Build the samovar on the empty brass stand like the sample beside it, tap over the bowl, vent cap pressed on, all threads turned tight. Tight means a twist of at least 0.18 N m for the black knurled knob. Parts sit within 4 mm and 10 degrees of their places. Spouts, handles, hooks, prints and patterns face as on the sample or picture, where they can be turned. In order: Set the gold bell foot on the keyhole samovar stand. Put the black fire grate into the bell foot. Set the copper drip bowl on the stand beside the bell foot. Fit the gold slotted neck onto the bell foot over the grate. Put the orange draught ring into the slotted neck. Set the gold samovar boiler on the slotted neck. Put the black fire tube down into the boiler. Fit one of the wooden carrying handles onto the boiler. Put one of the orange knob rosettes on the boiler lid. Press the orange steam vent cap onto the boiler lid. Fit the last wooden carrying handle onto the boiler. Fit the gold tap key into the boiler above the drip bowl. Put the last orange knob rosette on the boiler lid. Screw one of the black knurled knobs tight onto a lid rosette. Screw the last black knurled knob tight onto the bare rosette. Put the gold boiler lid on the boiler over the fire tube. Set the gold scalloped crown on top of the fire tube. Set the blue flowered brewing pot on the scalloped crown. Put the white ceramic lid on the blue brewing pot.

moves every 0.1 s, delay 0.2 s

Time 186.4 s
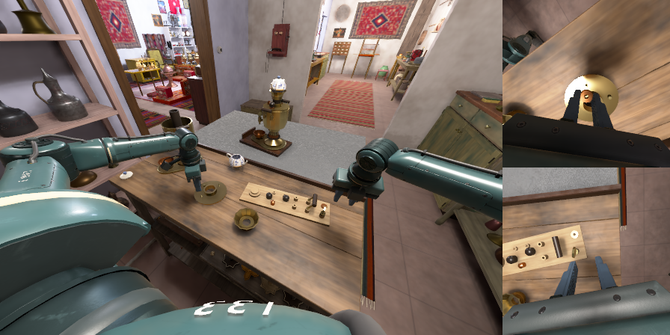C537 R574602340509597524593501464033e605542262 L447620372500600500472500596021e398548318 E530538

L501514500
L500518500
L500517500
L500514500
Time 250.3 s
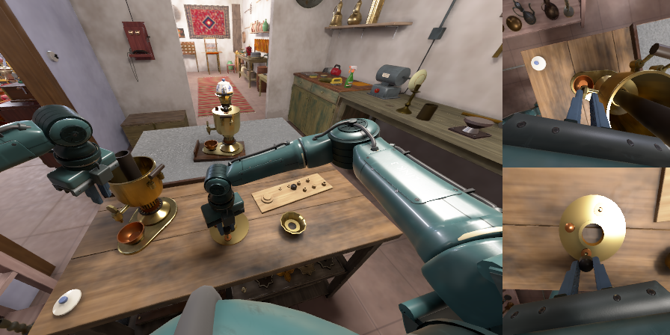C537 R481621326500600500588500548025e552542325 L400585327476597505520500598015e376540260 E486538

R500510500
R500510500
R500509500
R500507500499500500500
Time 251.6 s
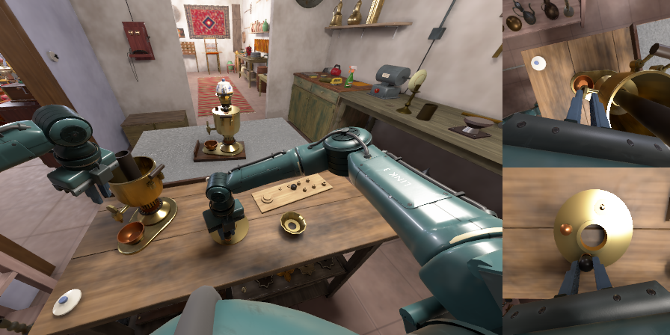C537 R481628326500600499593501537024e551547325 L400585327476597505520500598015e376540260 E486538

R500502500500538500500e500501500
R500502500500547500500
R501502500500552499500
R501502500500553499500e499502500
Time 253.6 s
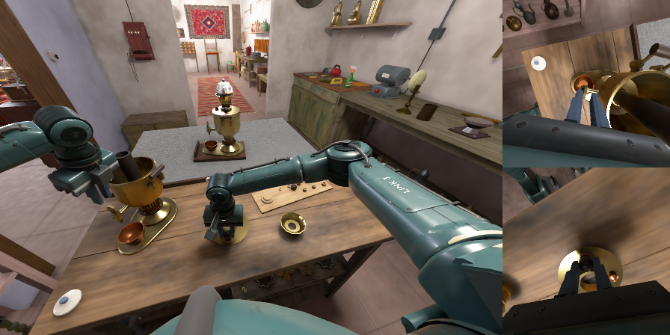C537 R481628326499600500402499520024e553554324 L400585327476597505520500598015e376540260 E486538

R501503499500553500500
R501503499500549499500e499504499
R500503499499530499500
R500503499499511500500
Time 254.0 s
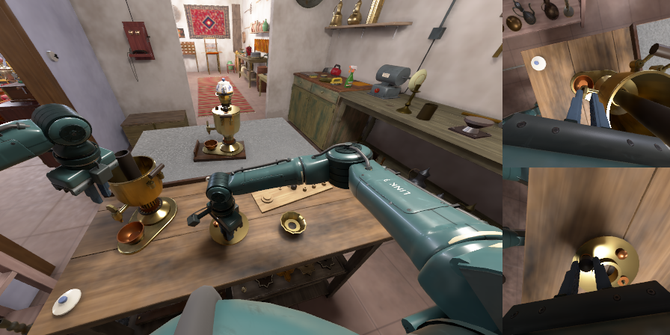C537 R481627326499600500445500584024e553555324 L400585328476597505520500598015e376540261 E486538

hold
hold
R500500499500499500510
R500497499500496500508
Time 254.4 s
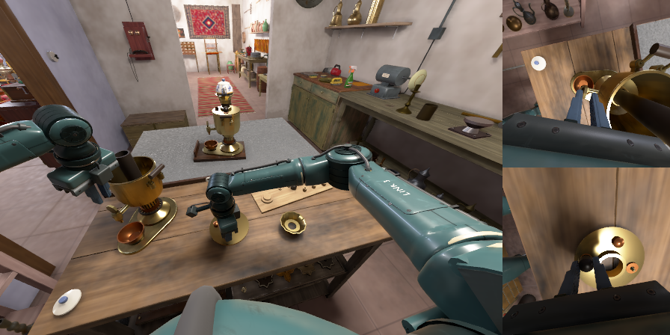C537 R481628326499600500461500592024e553556324 L400585328476597505520500598015e376540261 E486538

R500496500500478500500
R500498501500458500500
R500500500499450500500
R500500500499449500500e498493501
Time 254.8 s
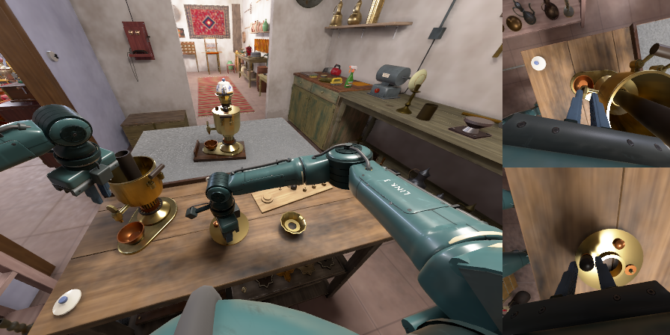C537 R481627326499600500441500581032e553555324 L400585327476597505520500598015e376540260 E486538

R500500500500449500500
R500499500500448501500
R500500500500448501500
R500500501500449500500e498494501
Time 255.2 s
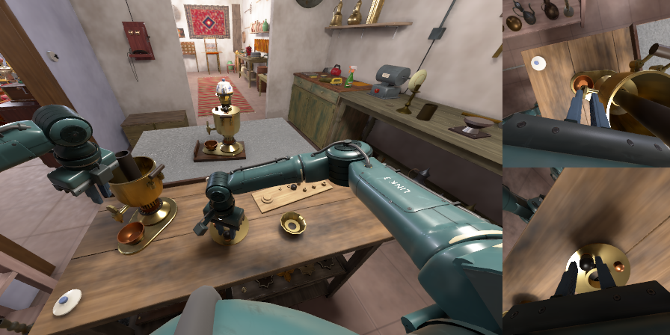C537 R481627326500600499401500516032e553553324 L400585327476597505520500598015e376540260 E486538

R500500500500449500500
R500500500500448501500
R501500500500449500500e499497500
R500500500500449500500
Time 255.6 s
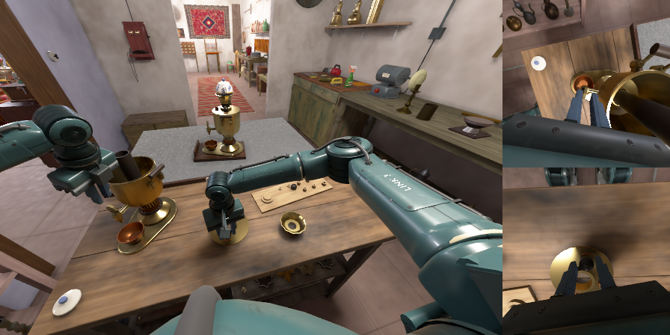C537 R481627326500600499419499441032e553551325 L400585327476597505520500598015e376540260 E486538

R499500500500448500500e497495501
R500501500500448500500
R500499500500448501500
R500499500500449501500e501496500
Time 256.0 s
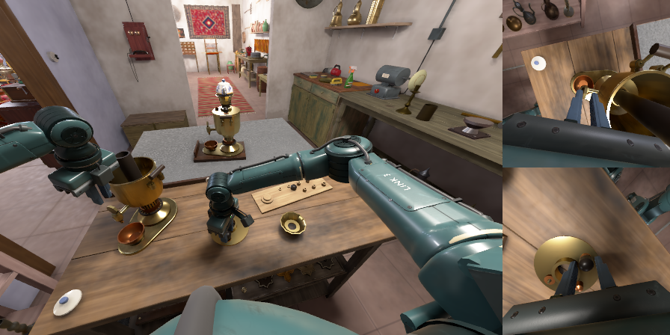C537 R481627326500600499484499401032e552549325 L400585327476597505520500598015e376540260 E486538

R500500501500449500500
R500501501500449500500
R500501500500448500500e498496501
R500500500500448500500
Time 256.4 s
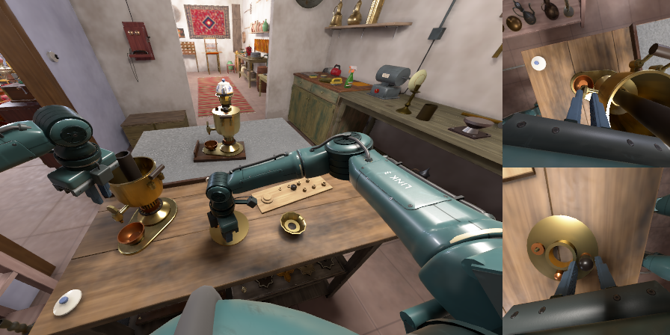C537 R481627326500600499559500419032e551549325 L400585327476597505520500598015e376540260 E486538

R500499499500448500500
R500499500500449501500e500496500
R500500500500449501500
R500500500500449500500
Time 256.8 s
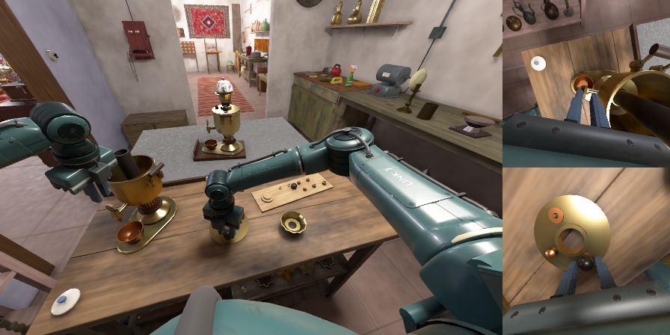C537 R481626326500600499599500485032e551546325 L400584328476597505520500598015e376539260 E486538

R500501500500448500500
R500500500500449500500e499498500
R500500500500449500500
R500500500500452501500
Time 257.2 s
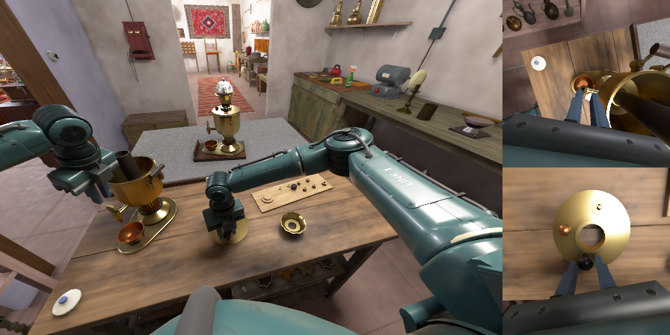C537 R481627326500600499581501559032e551546325 L400585327476597505520500598015e376540260 E486538

R500500500500470500500
R500500500500489500500
hold
R500500500500501500467
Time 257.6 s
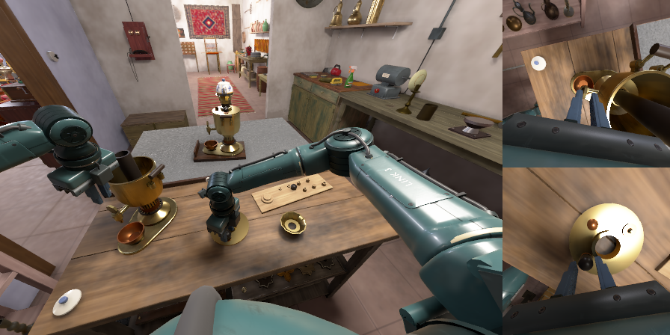C537 R481627326500600500537500593032e551547325 L400585327476597505520500598015e376540260 E486538

Re500498500
hold
hold
R500500500500503500500
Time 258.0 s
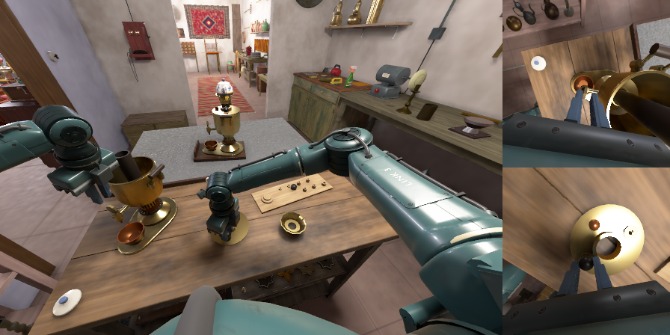C537 R481627326500600500537501593025e551547325 L400585327476597505520500598015e376540260 E486538

R500501500500522500500
R500502500500542500500e501501500
R500502500500550500500
R500502500500552500500e500501500
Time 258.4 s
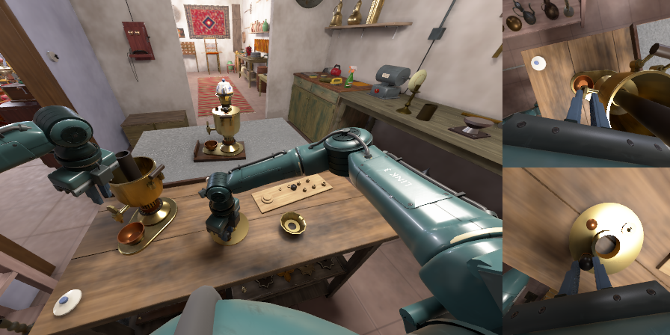C537 R481627326500600500558501582024e551547325 L400585327476597505520500598015e376540260 E486538

R500502500500553500500
R500502500500552499500
R500502500500552500500e500501500
R501502500500552500500
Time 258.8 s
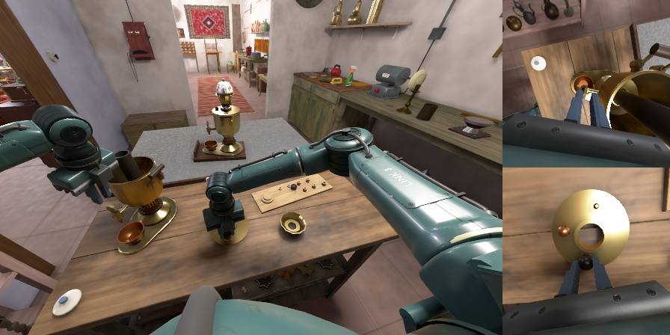C537 R481627326499600500599501517024e551548325 L400585327476597505520500598015e376540260 E486538

R501502500499551499500
R501502500499552499500
R501502500500552499500e499501500
R501502500500552499500
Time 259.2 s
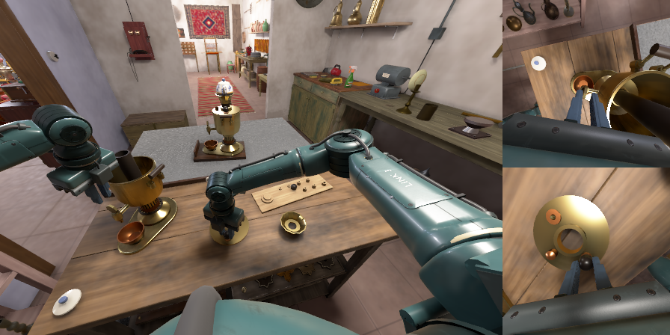C537 R480627326499600499582500443024e552549325 L400585327476597505520500598015e376540260 E486538

R501502500500552499500
R501502500500553499500
R501502500499552499500e502504499
R501502500499552500500
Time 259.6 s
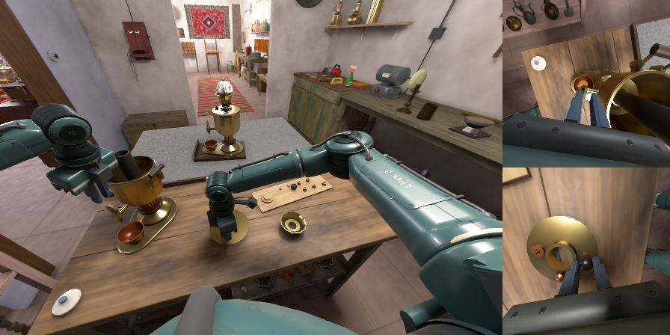C537 R480626326499600500517500401024e552549325 L400584327476597505520500598015e376540260 E486538

R501502500500552500500e500501500
R501502499499551499500
R501502499499552499500
R501502499500552500500
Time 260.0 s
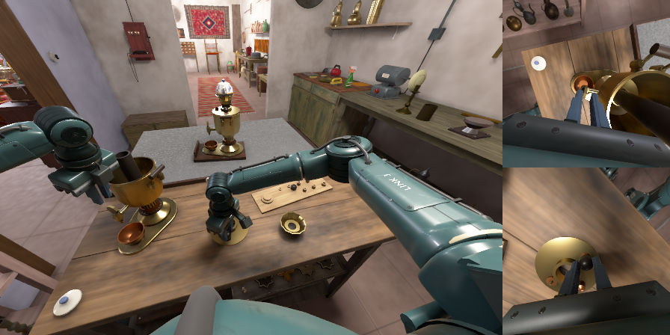C537 R480627326499600500442500418024e552551325 L400585327476597505520500598015e376540260 E486538

R501502499500552500500e503505499
R501502499499551500500
R501502499499551499500e501505499
R501502499500552499500
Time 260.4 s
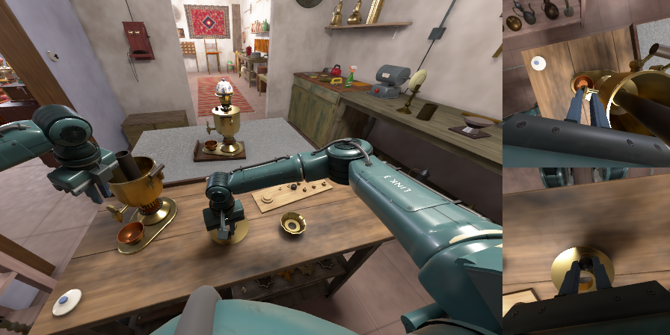C537 R481627326499600500401499483024e553553324 L400585327476597505520500598015e376540260 E486538

R501502499500552499500e500503500
R501502499500551499500
R500502499500551499500
R500502499499548500500
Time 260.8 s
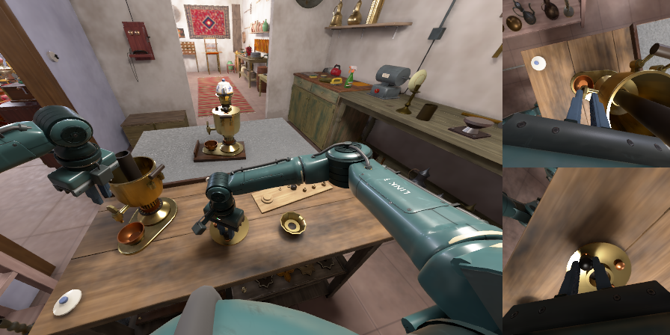C537 R481627326499600500419500558024e553554324 L400585327476597505520500598015e376540260 E486538

R500502499499530500500e500504499
hold
hold
R500502499500500500500
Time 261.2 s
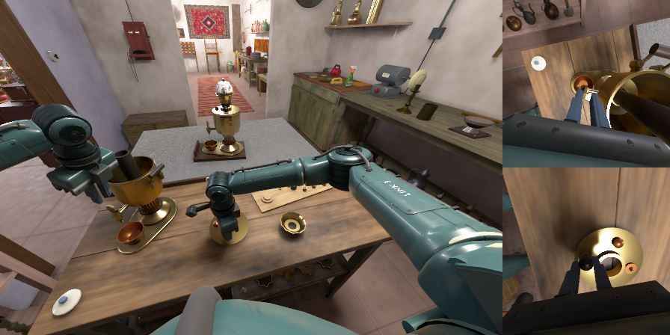C537 R481627326499600500461500592024e554556324 L400585328476597505520500598015e376540260 E486538

hold
hold
R500501499499500499510
R500500499499496500509
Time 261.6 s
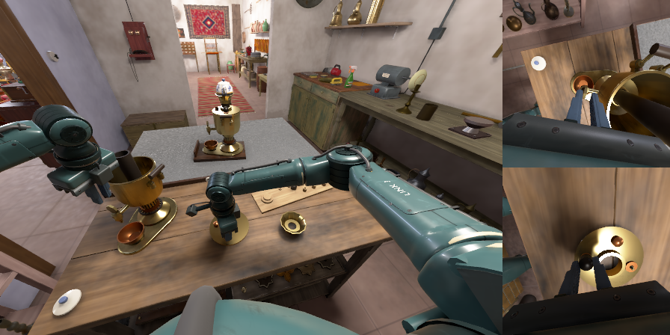C537 R481627326499600500462500593024e554556324 L400585327476597505520500598015e376540260 E486538

R500499500500477500500
R500499500500458500500e500494501
R500499500500450501500
R500500500500449501500
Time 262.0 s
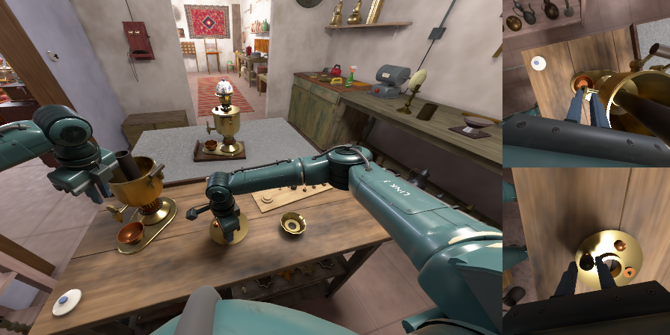C537 R481627326500600499434501575033e553555324 L400585327476597505520500598015e376540260 E486538

R500500500500449500500e498494501
R499500500500449500500
R499500501500449500500
R501500500500448500500e498494501
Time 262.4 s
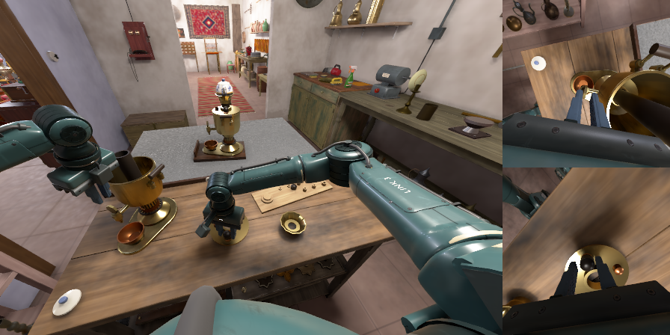C537 R481627326500600499400500507033e553553324 L400585327476597505520500598015e376540260 E486538

R501500500500448501500
R500500500500449501500
R500500500500449500500
R500500500500448500500e496493501
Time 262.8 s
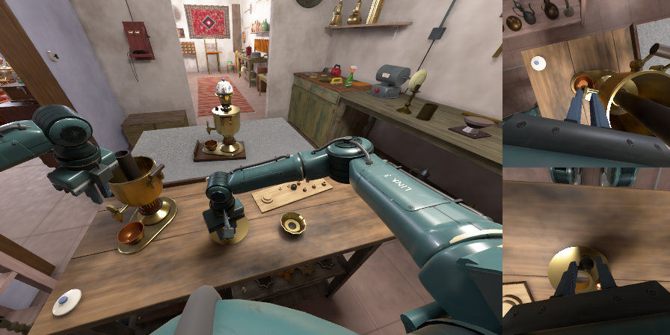C537 R481627326499600499424499435033e553551325 L400585327476597505520500598015e376540260 E486538

R500500501500448500500
R500500500500449500500
R500500500500449500500
R500500500500449500500
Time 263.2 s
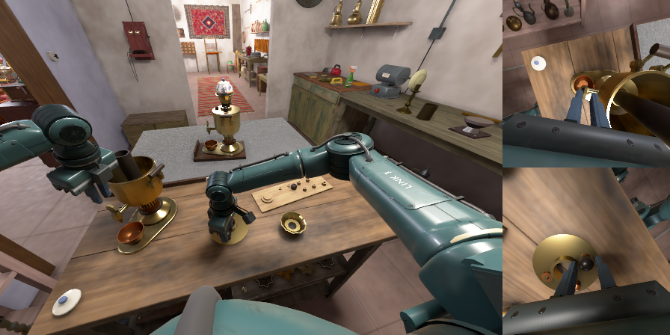C537 R481627326500600499493499400033e552549325 L400585327476597505520500598015e376540260 E486538

R500500500500449500500e500496500
R500500500500448501500
R499500500500448501500
R500500500500448500500e498496501
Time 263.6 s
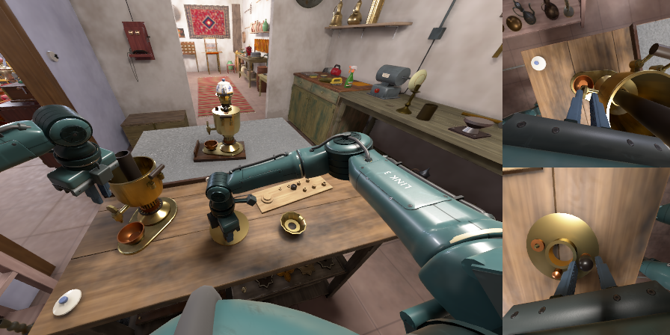C537 R481627326499600499565500424033e552549325 L400585328476597505520500598015e376540260 E486538

R500500500500449500500
R500500500500449500500
R500499501500449500500e499495500
R500500500500449500500
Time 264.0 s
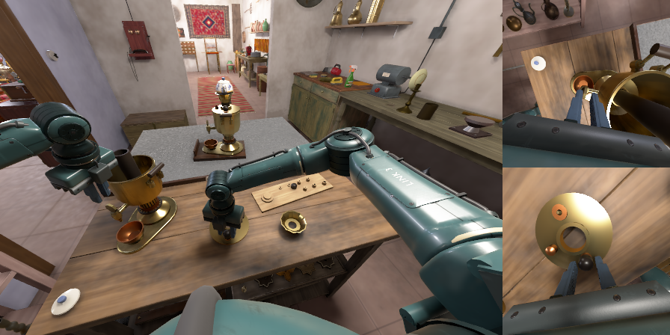C537 R481626326500600499600500493033e551547325 L400584328476597505520500598015e376539260 E486538

R499500500500448501500
R500501500500448500500
R501500500500449500500e499498500
R500500500500452500500
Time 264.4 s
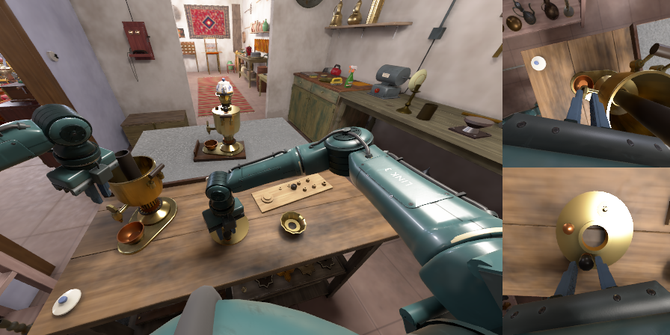C537 R481626326500600500576500566033e551547325 L400585327476597505520500598015e376540260 E486538

R500500500500470500500
hold
hold
R500500500500500500467
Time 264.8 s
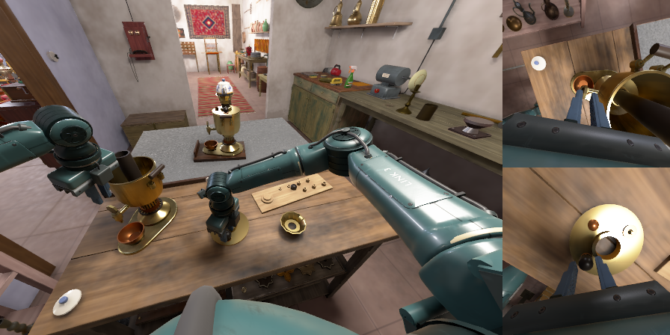C537 R481627326500600500538500592033e551547325 L400585327476597505520500598015e376540260 E486538

hold
hold
hold
R500500500500504500500
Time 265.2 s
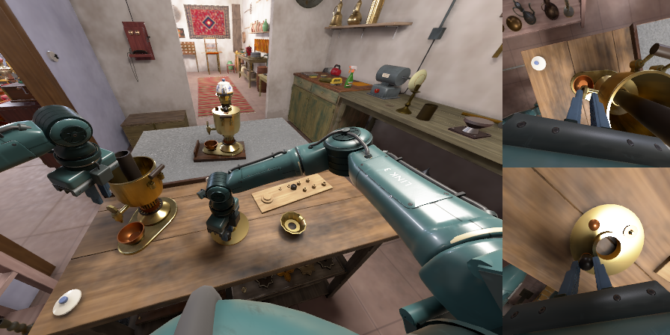C537 R481627326500600500538500592025e551547325 L400585327476597505520500598015e376540260 E486538

R500501500500522500500e500500500
R500501500500542500500
R500502500500550500500e500501500
R500502500500551500500
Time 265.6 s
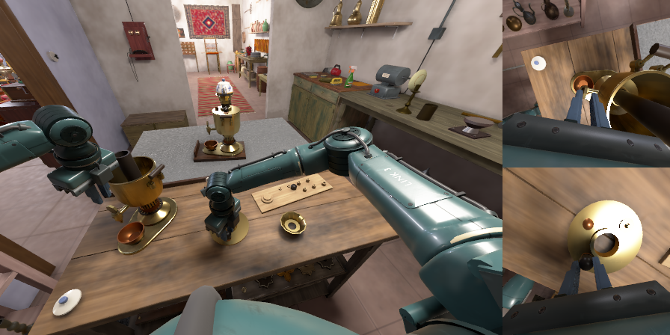C537 R481627326500600499566500575024e551547325 L400585327476597505520500598015e376540260 E486538

R500502500500552500500
R500502500500552500500e501502500
R500502500500552500500
R500502500500551499500
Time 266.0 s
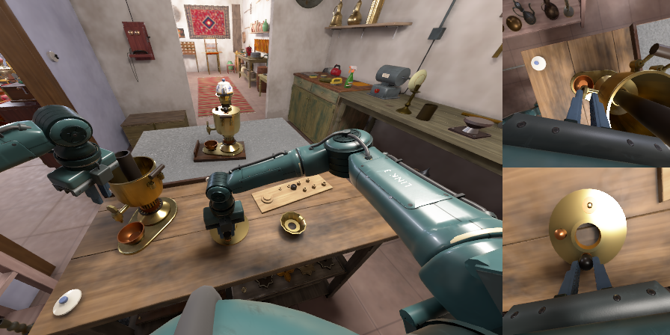C537 R481627326499600499600501506024e551547325 L400585327476597505520500598015e376540260 E486538

R501502500500551499500e500502500
R501502500500552500500
R501502500500551499500
R501502500500551499500
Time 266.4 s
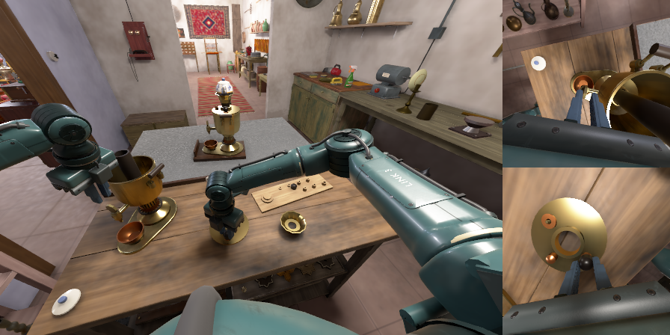C537 R481626326499600500575500434024e552547325 L400584328476597505520500598015e376540261 E486538

R501502500499552500500e501503499
R501502500499552500500
R501502500500552499500
R501502500499552499500e499504500
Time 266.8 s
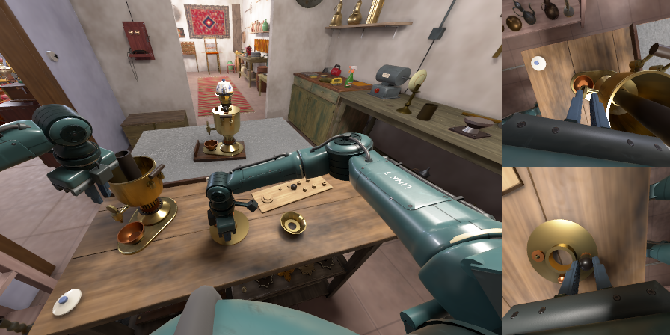C537 R480628326499600500507500400024e552551325 L400586328476597505520500598015e376540261 E486538

R501502499499551499500
R501502499500551500500
R501502499500552500500e500502500
R501502499499552499500
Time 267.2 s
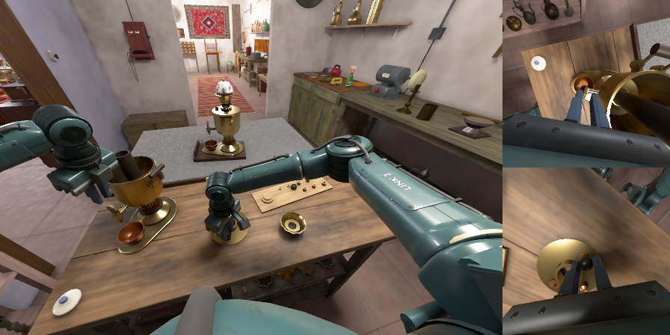C537 R481627326499600500434499425024e552552325 L400585327476597505520500598015e376540260 E486538

R501502499499551499500
R501502499500551500500
R501502499500552500500e501505499
R500502499499551499500
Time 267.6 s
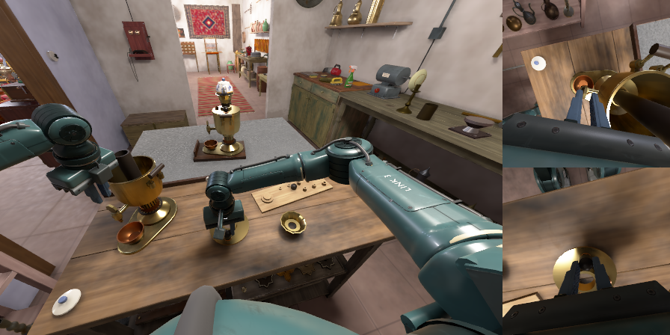C537 R481627326499600500400499493024e553553325 L400584327476597505520500598015e376540260 E486538

R500502499499551499500
R500502499500551499500e501505499
R500502499500552499500
R500502499500548499500
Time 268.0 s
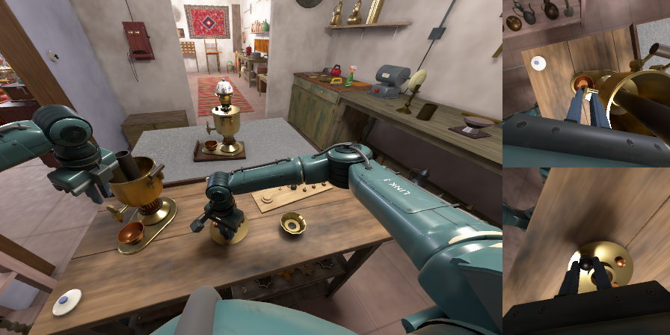C537 R481627326499600500425500566024e553555324 L400585327476597505520500598015e376540260 E486538

R500502499499530500500e499501500
hold
hold
hold
